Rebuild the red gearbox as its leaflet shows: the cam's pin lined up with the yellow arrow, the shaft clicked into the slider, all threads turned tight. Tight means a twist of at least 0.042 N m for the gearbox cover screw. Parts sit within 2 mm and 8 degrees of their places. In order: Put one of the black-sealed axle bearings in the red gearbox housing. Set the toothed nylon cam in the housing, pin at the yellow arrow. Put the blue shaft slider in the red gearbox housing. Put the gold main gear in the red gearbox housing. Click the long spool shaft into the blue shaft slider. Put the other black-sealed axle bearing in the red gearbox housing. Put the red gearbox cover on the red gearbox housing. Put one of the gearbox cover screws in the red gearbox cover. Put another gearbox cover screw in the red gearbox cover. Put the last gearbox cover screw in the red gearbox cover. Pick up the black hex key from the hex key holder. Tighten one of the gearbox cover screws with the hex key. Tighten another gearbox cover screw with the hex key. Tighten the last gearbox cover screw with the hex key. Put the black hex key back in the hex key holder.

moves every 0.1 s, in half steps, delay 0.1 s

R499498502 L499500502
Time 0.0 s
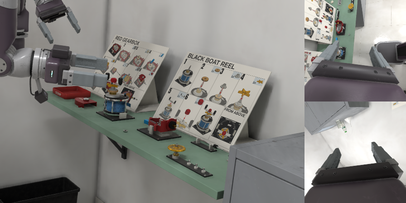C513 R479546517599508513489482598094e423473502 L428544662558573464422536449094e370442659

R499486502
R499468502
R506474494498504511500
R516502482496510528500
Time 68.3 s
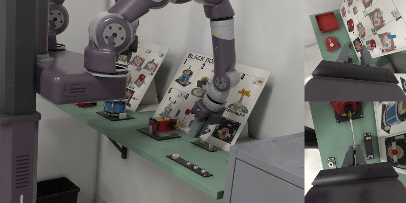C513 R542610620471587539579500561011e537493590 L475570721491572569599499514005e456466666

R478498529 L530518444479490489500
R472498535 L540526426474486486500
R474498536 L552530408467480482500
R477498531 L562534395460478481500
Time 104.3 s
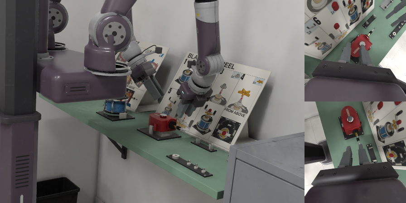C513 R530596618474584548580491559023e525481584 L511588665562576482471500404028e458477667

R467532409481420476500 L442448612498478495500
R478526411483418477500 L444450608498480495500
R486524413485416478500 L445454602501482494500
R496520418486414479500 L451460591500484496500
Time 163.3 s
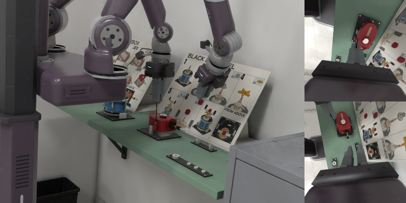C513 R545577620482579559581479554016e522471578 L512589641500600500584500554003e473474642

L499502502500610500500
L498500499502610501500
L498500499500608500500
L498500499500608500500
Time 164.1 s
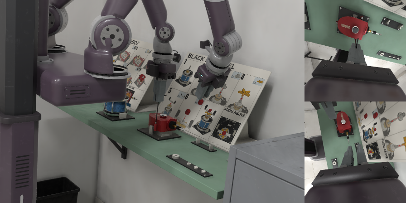C513 R545577620482579559581479554016e522471578 L513589641500600500561500421003e473475642

L497500501
hold
hold
L496494500500482500500
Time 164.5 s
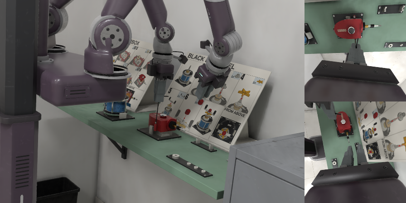C513 R545577620482579559581479554016e522471578 L513589641500600500541500409003e473475642

L493488501500460500500
L495488502500426500500
L498492499502396501500
L498496499502382501500
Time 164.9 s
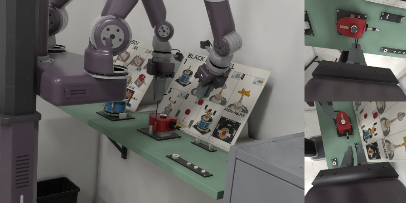C513 R545577620482579559581479554016e522471578 L512588641500600500573500431003e472474642

L497498501500382500500
L496500500501382498500
L497498501500380500500
L497498501500380500500
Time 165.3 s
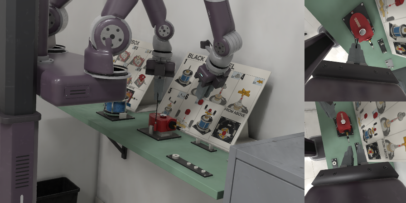C513 R545577620482579559581479554016e522471578 L512588641500600501599500511003e472474642

L497498501500380500500
L497498496502380501500
L496498498500380500500
L496500498501382498500
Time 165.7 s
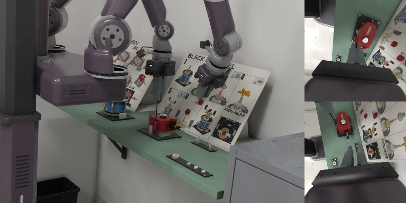C513 R545577620482579559581479554016e522471578 L512588641500600500556500583003e472474642

L496500500501380498500
L500498500500380500500
L500498500500380500500
L499498502500380500500
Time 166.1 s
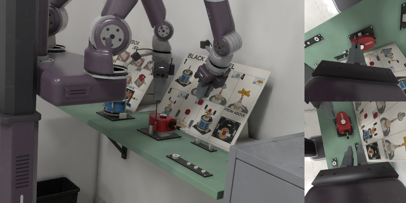C513 R545577620482579559581479554016e522471578 L512588641500600500472500596003e472474642

L496498500501380498500
L496498498501380498500
L498498499500380500500
L499498502500380500500
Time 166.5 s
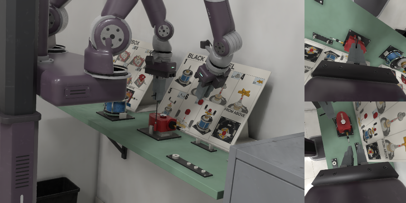C513 R545577620482579559581479554016e522471578 L512588641500600500409500541003e472474642

L499500502500380500500
L499498502501380498500
L497498501501380498500
L497498501501380498500
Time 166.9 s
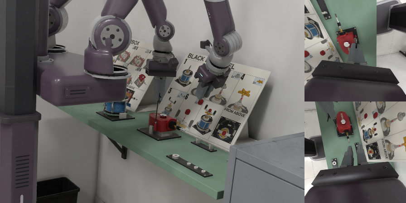C513 R545577620482579559581479554016e522471578 L512588641500600500410500456003e472474642

L499500502500388500500
L499502502500428500500
L497504501
L496506500
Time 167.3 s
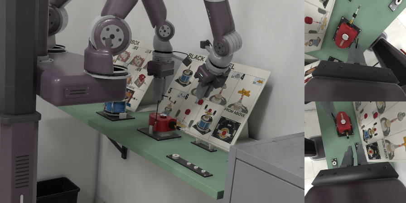C513 R545577620482579559581479554016e522471578 L512588641500600500454500411003e472475642

L497504501500500500500
L497502501
hold
hold
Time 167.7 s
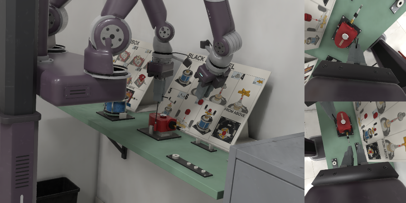C513 R545577620482579559581479554016e522471578 L512589641500600500455500411003e472475642

L498502499500508500500
L498502499500522500500
L498500499500550500500
L499500497500584500500
L496500498498604499500
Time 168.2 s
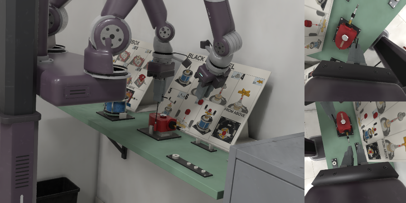C513 R545577620482579559581479554016e522471578 L513589641499600501434500425003e472475642

L496500500498612499500
L495500502498612499500
L496500500500610500500
L495500502500610500500
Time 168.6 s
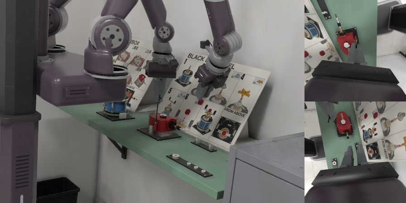C513 R545577620482579559581479554016e522471578 L512589641500600500400500495003e472475642

L495502502500612500500
L495500502500612500500
L496500500502612501500
L497498501502610501500
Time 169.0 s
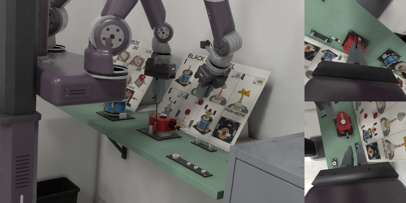C513 R545577620482579559581479554016e522471578 L512589641501600500428501569003e472475642

L496500503499610502500
L496500503499610502500
L496500503500610500500
L496500503500612500500
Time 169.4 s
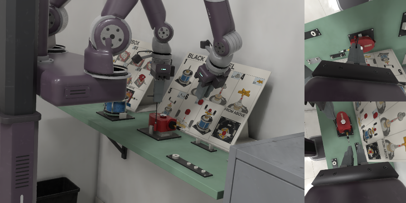C513 R545577620482579559581479554016e522471578 L512589641500600500499500600003e472475642

L496502503500612500500
L497502501502612501500
L497500501502610501500
L499500502499610502500
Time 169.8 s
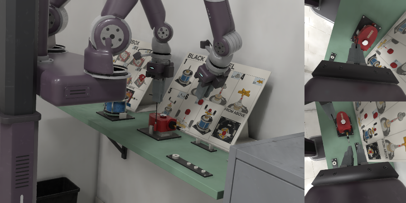C513 R545577620482579559581479554016e522471578 L512589641500600501572499569003e472475642

L499502502499612502500
L499502502500612500500
L500500500500610500500
L498500499500610500500
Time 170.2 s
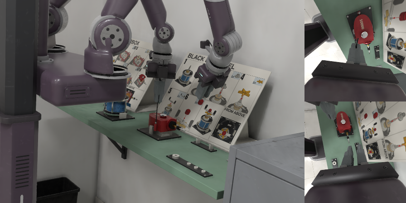C513 R545577620482579559581479554016e522471578 L512590641500600500600500496003e472476642

L498500499500612500500
L497502501498612499500
L497500501497610501500
L496500500500586500500
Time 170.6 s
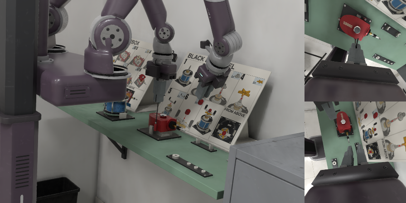C513 R545577620482579559581479554016e522471578 L513590641500600500566500425003e472476642

L497500501500544500500
hold
L497500501500502500500
hold
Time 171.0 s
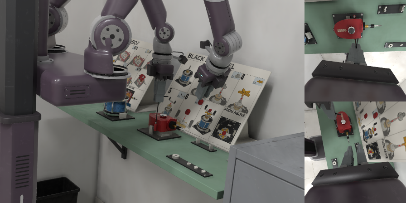C513 R545577620482579559581479554016e522471578 L513590641500600500541500409003e472476642

hold
L496494500500480500500
L496490500500458500500
L496488500500426500500
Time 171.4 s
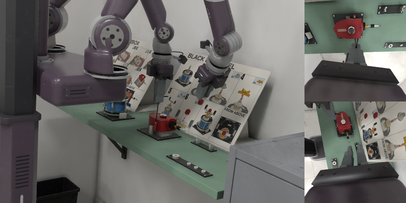C513 R545577620482579559581479554016e522471578 L512589641501600500549500413003e471475642

L496492500500398500500
L497496501502382501500
L498498499502380501500
L497498501500380500500
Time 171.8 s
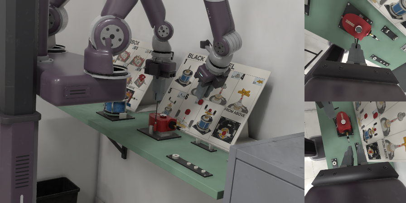C513 R545577620482579559581479554016e522471578 L512588641500600501591500458003e471475642

L497498501500382500500
L497498501500380500500
L497500501500380500500
L496500500501380498500
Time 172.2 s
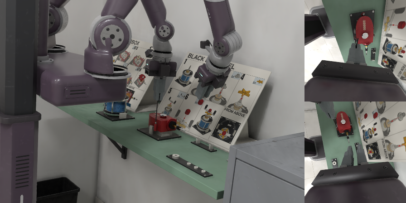C513 R545577620482579559581479554016e522471578 L512588641500600500591500542003e471475642

L496498498501380498500
L496498498500380500500
L498498499500380500500
L497498501500380500500
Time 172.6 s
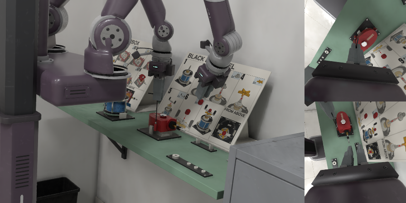C513 R545577620482579559581479554016e522471578 L512588641500600500515500599003e471475642

L500498500500380500500
L500498500500380500500
L498498499501380498500
L497500501501380498500
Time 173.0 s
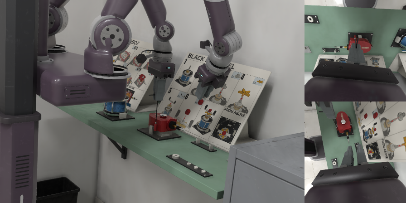C513 R545577620482579559581479554016e522471578 L512588641500600500434500575003e471475642

L498498499501380498500
L500498500500380500500
L499498502500380500500
L497498501501380498500
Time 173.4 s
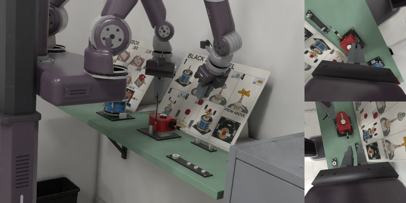C513 R545577620482579559581479554016e522471578 L512588641500600500400500498003e471475642

L497498501501380498500
L497498501501380498500
L499500502500388500500
L499502502500430500500
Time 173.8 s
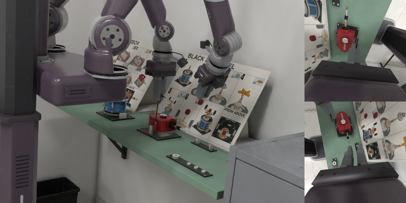C513 R545577620482579559581479554016e522471578 L512588641500600500437500422003e471475642

L497504501500472500500
L497506501
L496506500
hold
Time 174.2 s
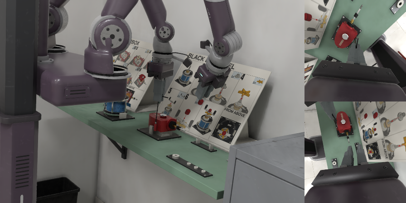C513 R545577620482579559581479554016e522471578 L513589641500600500455500410003e471476642

hold
hold
L497504501500510500500
L498502499500524500500
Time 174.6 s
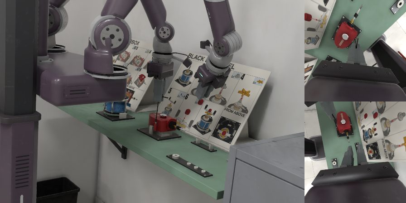C513 R545577620482579559581479554016e522471579 L513589641500600500453500412003e471476642

L498502499500550500500
L496500498500582500500
L496500498500604500500
L496502500498612499500
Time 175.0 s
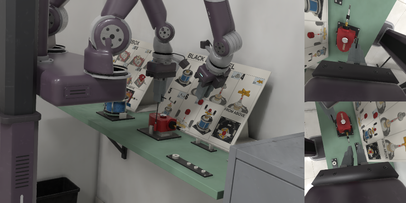C513 R545577620482579559581479554016e522471578 L513589641500600501415500447003e471476642

L496502500497612501500
L496500500499612502500
L495500502500612500500
L496500500500612500500
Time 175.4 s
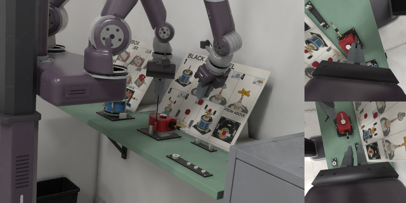C513 R545577620482579559581479554016e522471578 L512589641500600500403500525003e471476642

L495502502500610500500
L495500502500612500500
L495500502499610502500
L496502503499610502500
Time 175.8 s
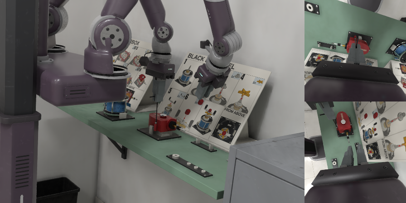C513 R545577620482579559581479554016e522471578 L512589641500600500451500587003e471475642

L496500503500610500500
L496500503500612500500
L496500503500612500500
L496500503500610500500
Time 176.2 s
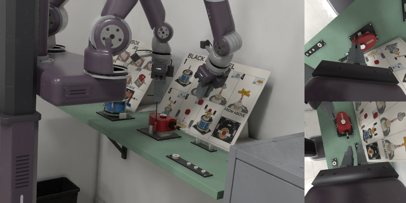C513 R545577620482579559581479554016e522471578 L512589641500600500530500595003e471476642

L496502503500610500500
L497502501502612501500
L497500501502610501500
L497502501500610500500
